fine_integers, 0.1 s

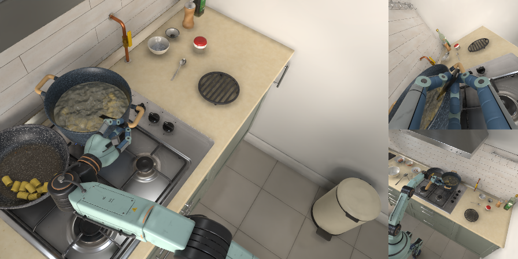R 668 -117 1120, 20 -96 -21, -48 9 -87, 3, tips 0 -12 146, 7 5 144, -5 7 143. Camera 280 206 1880, 23 -49 -84, -82 -56 10
66842,-11657,111986,7766,-21956,18579,309,0,-1167,14630,708,491,14367,-487,678,14325

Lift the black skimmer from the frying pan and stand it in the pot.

66835,-11666,112007,7770,-21955,18574,807,150,933,13230,-292,-659,13467,-137,-572,13775
